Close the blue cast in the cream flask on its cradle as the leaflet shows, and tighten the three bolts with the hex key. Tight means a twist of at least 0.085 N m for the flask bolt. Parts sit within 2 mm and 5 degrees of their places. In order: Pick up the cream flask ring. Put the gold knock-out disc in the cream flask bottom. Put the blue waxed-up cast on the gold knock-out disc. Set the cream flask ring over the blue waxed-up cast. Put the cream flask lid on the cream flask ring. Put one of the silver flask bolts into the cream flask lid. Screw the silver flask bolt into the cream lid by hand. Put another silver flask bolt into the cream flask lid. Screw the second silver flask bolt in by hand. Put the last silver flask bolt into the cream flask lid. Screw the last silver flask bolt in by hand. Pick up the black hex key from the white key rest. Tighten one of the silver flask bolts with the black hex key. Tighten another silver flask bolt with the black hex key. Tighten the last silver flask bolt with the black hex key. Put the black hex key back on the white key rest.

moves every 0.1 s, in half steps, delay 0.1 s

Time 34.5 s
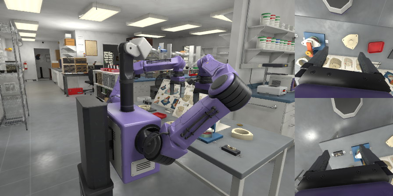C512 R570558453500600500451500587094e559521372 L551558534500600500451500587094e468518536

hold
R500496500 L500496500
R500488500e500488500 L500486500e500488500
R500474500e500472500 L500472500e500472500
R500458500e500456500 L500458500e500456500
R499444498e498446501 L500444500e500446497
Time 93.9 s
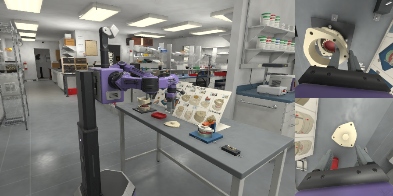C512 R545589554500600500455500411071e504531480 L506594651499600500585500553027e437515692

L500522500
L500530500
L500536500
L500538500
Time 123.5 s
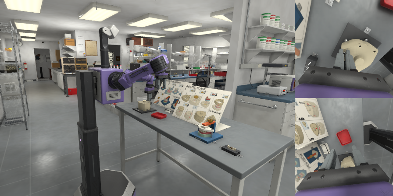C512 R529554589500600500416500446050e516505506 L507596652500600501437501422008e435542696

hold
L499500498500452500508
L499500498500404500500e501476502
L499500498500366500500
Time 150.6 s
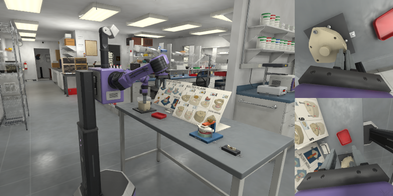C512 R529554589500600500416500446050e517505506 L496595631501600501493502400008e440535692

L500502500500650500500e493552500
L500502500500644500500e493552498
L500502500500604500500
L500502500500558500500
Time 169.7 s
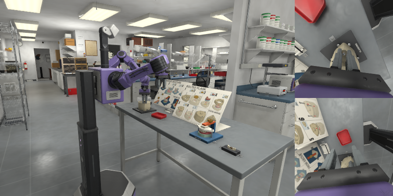C512 R529554589500600500416500446050e517505506 L496596631500600501402500519016e441491670

L498498501500500500497
hold
L500498500500500500497
hold
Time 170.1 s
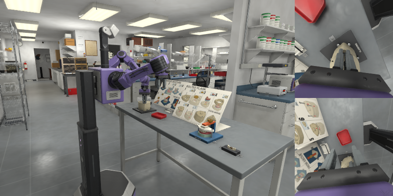C512 R529554589500600500416500446050e517505506 L496596631500600500402500519009e441491670

L500500500500526500500
L500500500500572500500e500528533
L500500500500614500500
L500500500498638501500e499556558
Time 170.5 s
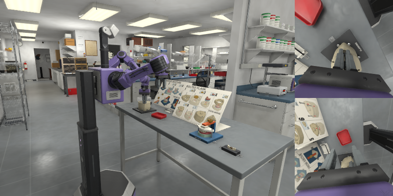C512 R529554589500600500416500446050e517505506 L496596631500600501405500532009e441492671

L500500500498648501500
L500500500498650501500e499560551
L500500500500650500500e498560547
L500500500500650500500
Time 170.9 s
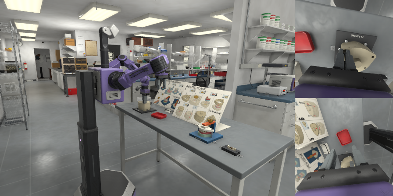C512 R529554589500600500416500446050e517505506 L496596631500600500457500590009e441501680

L500500500500652500500e498558537
L500500500500652500500
L500500500500652500500e497558530
L500500500500652500500
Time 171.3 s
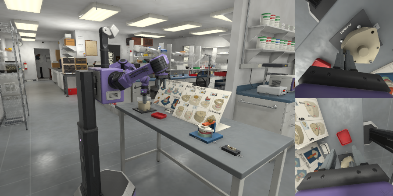C512 R529554589500600500416500446050e517505506 L496596631500600500540500591009e441511686

L498500501500650500500e497556522
L498500501500650500500
L498500501500650500500e496556518
L500500500500652500500
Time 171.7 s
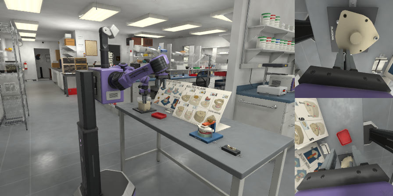C512 R529554589500600500416500446050e517505506 L496596631500600500596500530009e440519690

L500500500500652500500e498558511
L500500500500652500500
L500500500500652500500e498552507
L500500500500652500500e498550507
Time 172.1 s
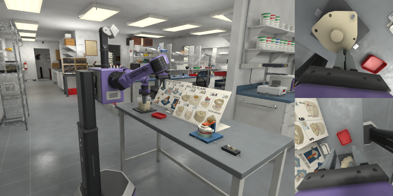C512 R529554589500600500416500446050e517505506 L496596631500600500585500447008e440528692

L500500500500652500500
L500500500500652500500e495548504
L500500500500652500500e496552501
L500500500500650500500
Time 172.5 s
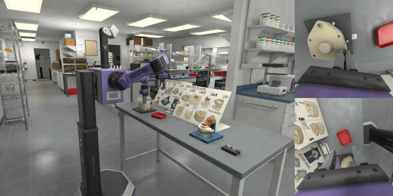C512 R529554589500600500416500446050e516505506 L496596631500600500515500401008e440536693

L500500500500650500500e496552495
L500500500500652500500
L500500500498626501500
L500500500498580501500e498526497
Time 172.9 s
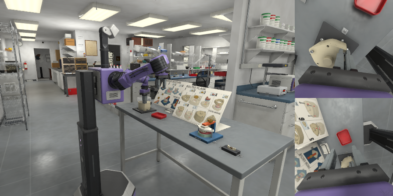C512 R529554589500600500416500446050e517505506 L496596631500600501435501424008e439544692

hold
L500500500500512500500
hold
hold
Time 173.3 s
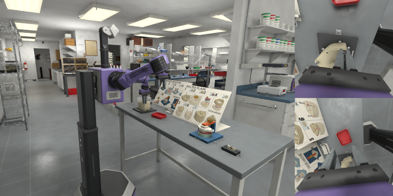C512 R529554589500600500416500446050e517505506 L496596631500600500413500451008e439547692

L500500500500500500517
hold
hold
hold
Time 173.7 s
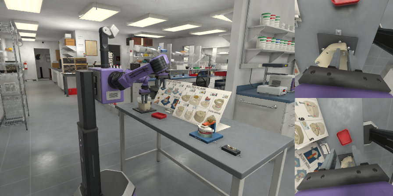C512 R529554589500600500416500446050e517505506 L496596631500600500413500451025e439547692

L498496501
L497480500
L500462503500496500500
L502446516500478500500
L507442535500452500500e487450520
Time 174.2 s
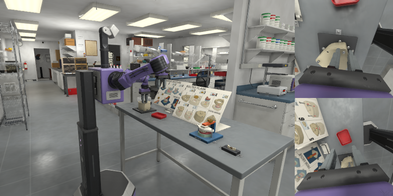C512 R529554589500600500416500446050e517505506 L496594631500600500413500451025e439545692

L509450558500422500500e478452524
L511466574500400500500e471454527
L512480586500386500500e463458531
L514492588500382500500e463464528
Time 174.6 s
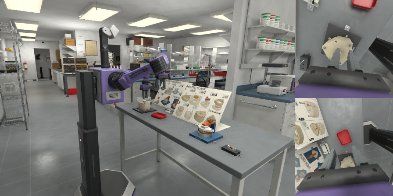C512 R529554589500600500416500446050e517505506 L497585638500600500436500423025e436537696

L515496589500380500500e465468524
L515498589500380500500e464466522
L513496590500378500500e469472519
L513496590500378500500
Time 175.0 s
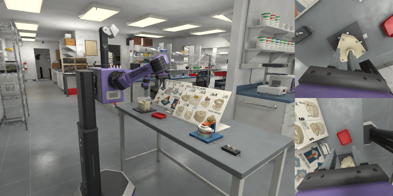C512 R529554589500600500416500446050e517505506 L499584653500600500498500400025e430532700

L513496590500378500500
L513498590502380499500e476474511
L515498589502380499500e479478509
L515498589500380500500e482478506
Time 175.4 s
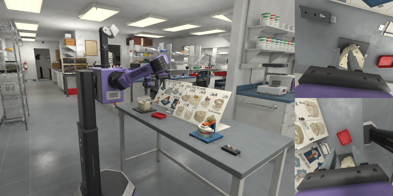C512 R529554589500600500416500446050e517505506 L502584668500600500563500422025e425527703

L515498589500378500500e490480503
L513498590500378500500e491480502
L513500590500378500500e493482500
L512502589500380500500e499484498
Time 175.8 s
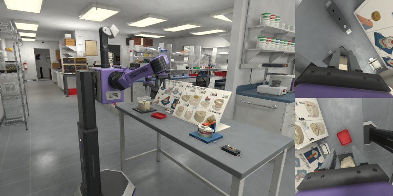C512 R529554589500600500416500446050e517505506 L504584682500600500598500480025e423524703

L513520580500390500500e503494498
L510540570503406500500e508504497
L508556547503436500500e509518498
L502560526
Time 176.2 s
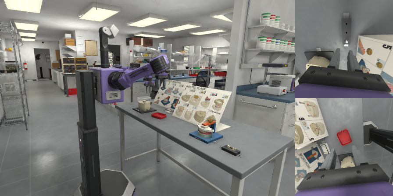C512 R529554589500600500416500446050e517505506 L506586696500600499591500542025e423522703

L502544509
hold
L500508500
hold
